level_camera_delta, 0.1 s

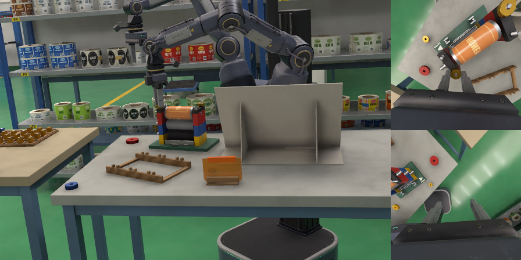R -268 243 2172, 0 100 0, -62 0 78, 70. L -170 386 1884, 0 100 -1, 42 -1 -91, 25. Base. Camera 565, -2 26 97, 100 8 0

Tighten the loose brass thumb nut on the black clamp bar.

R500500500 L500500499500540500475 B500500500
